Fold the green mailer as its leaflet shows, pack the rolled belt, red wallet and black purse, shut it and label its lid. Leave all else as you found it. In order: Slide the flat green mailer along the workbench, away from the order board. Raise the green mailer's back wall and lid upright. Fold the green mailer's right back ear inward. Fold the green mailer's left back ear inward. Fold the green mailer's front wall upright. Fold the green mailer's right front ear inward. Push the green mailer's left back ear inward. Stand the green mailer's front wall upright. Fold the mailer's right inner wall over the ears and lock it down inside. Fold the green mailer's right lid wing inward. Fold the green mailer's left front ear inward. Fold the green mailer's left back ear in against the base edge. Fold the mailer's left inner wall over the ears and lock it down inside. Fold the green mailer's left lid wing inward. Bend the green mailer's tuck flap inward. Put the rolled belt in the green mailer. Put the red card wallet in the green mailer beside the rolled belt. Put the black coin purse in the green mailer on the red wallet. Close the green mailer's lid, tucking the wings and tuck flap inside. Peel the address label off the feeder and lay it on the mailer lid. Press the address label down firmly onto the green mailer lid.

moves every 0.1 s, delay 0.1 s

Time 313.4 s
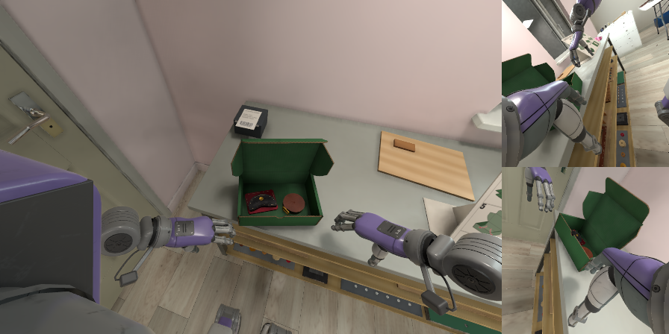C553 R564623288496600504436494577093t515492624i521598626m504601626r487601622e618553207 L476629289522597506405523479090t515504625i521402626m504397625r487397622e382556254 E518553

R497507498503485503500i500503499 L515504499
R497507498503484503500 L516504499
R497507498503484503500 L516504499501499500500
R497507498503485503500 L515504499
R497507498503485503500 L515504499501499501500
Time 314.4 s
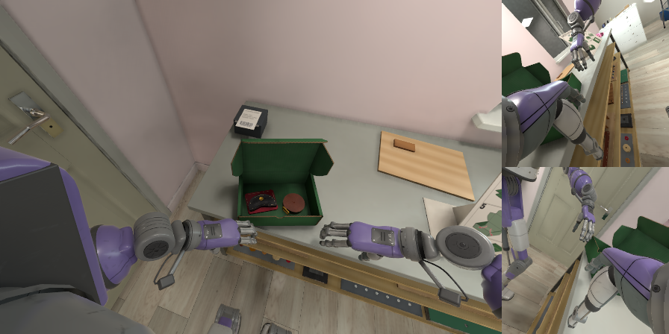C553 R559630286480598509407479529094t515491624i521598626m504601626r487602622e615562213 L489633291521597509405522476094t515508624i521399625m504398625r487397622e394576246 E518553

R481509505501493501500 L500502507
R482508506 L500501507
R487505505500502500500 L499500509500501500500
R493502505501504500500 L499500512500503500500
R497500505500505500500 L498500513500504500500
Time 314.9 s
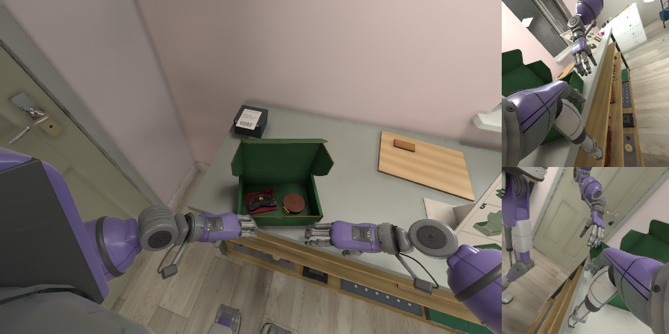C553 R551634289479597509406477526093t515491624i521598626m504601626r487602622e611568217 L489634295521597508405522478095t515508624i521399625m504398625r488397622e394576252 E518553

R497500505500506500500 L498500514500505500500
R497500505500506500500 L498500513500505500500
R497500504500505500500 L498500513500505500500
R497500504500505500500 L498500513500505500500
R496500505500505500500 L498500514500506500500
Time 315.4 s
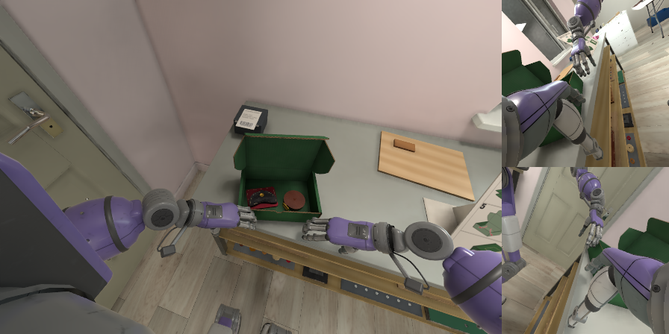C553 R550634292480597511409478535093t515491624i521598626m504601626r487602622e611569217 L488634302522597506403522488095t515508624i521399625m504398625r488398622e393573262 E518553

R496500505500505500500 L498500514500506500500
R497500505501506500500 L499500513500505500500
R497500504500506500500 L499500513500505500500
R497500504500505500500 L499500513500505500500r499500499
R497499505500505500500 L499500514499505500500
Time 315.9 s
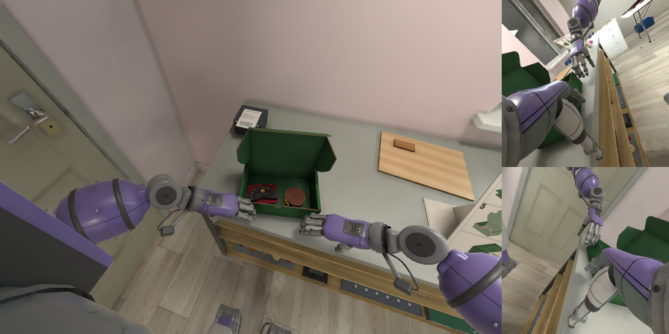C553 R548634294482597513413478544093t515491624i521598626m504601626r487602622e610569217 L487634309522597504403522498095t515508624i521399625m504398625r488398622e395573269 E518553

R497500505500505500500 L500500514499505500500
R497500505500505500500 L500500513500505500500
R497499503500505500500 L499499511500505500500r500499500
R500492495 L494492502500503500500
R504484488501501501500 L489484494500501499500
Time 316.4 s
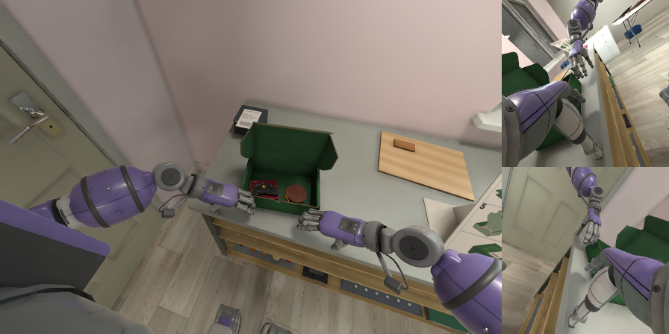C553 R547632295483597514417478551093t515491624i521598626m504601626r487602622e611569216 L486632314523597502403522506095t515508624i521399625m504398625r487398621e396573273 E518553

R511475495502499504500 L488475502499501496500
R516471505503498507500 L490471513499502493500
R512479509 L495479514499501494500
R505493504501500502500 L499493506
hold
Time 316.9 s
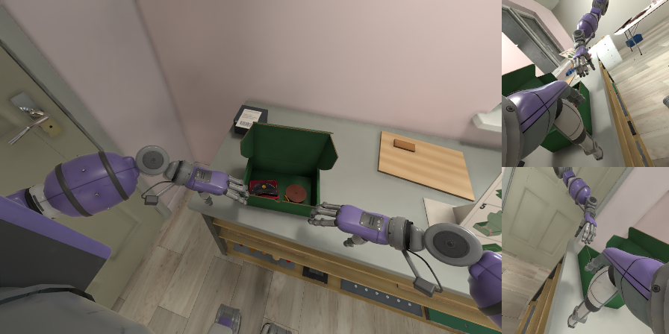C553 R552622295476595518418470549094t515491624i521598626m504601626r487602622e614563213 L482622317530595500405530507095t515508624i521399625m504398625r487397621e393567273 E518553

hold
L500500500
hold
R499500500
R499500500
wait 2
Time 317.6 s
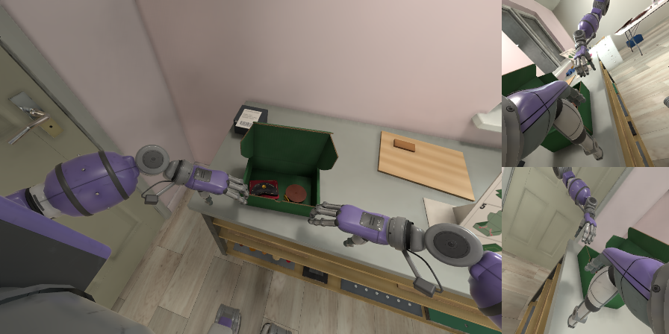C553 R552622295476595518418470549094t515491624i521598626m504601626r487602622e614563213 L483622317530595500405530507095t515508624i521399625m504398625r487397621e393568273 E518553

R505492508501498503500 L498491507500500497500
R511482516502497506500 L495481515499500494500
R517472524503496508500 L493471523499499491500
R520467528504495509500 L492466527498499489500
R523462531505494511500 L491461530498499487500
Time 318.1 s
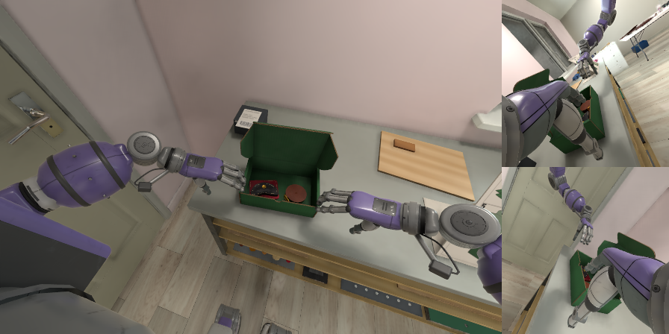C553 R557611304465591520419460543094t515491624i521598626m504601626r487602622e614564218 L480611326541591499409541506095t515508624i521399625m504398625r487397621e393567275 E518553

R523462532505494512500e497504525 L491461532498499487500
R522463532505495511500 L492461531499499488500
R521465533504495510500 L494463532499499489500
R516468536503496509500 L502469534499499491500
R509473541503497506500 L512476537499499494500
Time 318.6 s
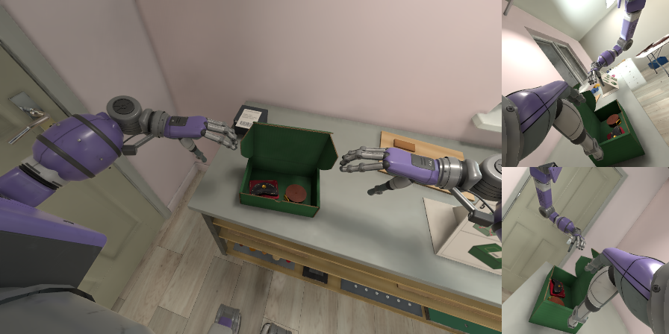C553 R568591322445581523426441531094t515491624i521598626m504601626r487602622e611566235 L478590343560580498420560503095t515508624i521399625m504398625r487397621e398569283 E518553

R501481544501498503500 L519483538e526502533
R494487544 L523488535e528499533
R485493539 L527494525e527501526
R479498530 L530499514e523504517
R474503520 L531504505e519506511
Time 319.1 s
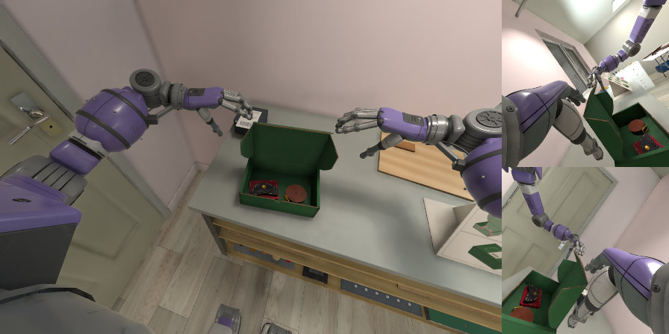C553 R563585343442579522427438529094t515491624i521598626m504601626r487602622e602565257 L491585358561579498421561502095t515508624i521399625m504398625r487397621e412570297 E518553

R473505513 L529506500e515506506
R474506509501501500500 L527506498e513506504
R477506507 L523505497
R481504503 L517503495
R486501498 L511501493
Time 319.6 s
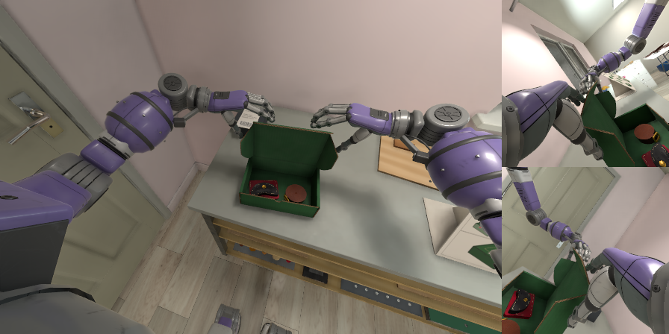C553 R550588348443579523427438529094t515491624i521598626m504601626r487602622e597567260 L504588357561579498421561502095t515508624i521399625m504398625r487397621e419573299 E518553

R491500495 L507501493
R494500495 L505501493
R494500497 L504500494
R493500498t501502501 L505500496
R493500499 L506500497
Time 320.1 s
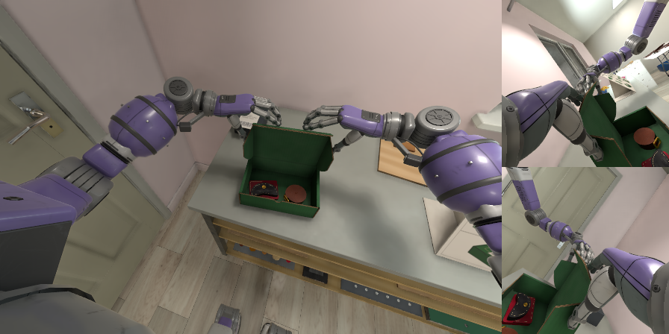C553 R546588346443579523427438529095t514490624i521598626m504601626r487602622e597569259 L507588354561579498421561502096t515509624i521399625m504398625r487397621e419574298 E518553

R493500501 L506500498
R494500501t502503501 L506500499
R494500501t502504501 L505500499
R495501500 L504500498
R497502497e503499498 L502501496t500497501
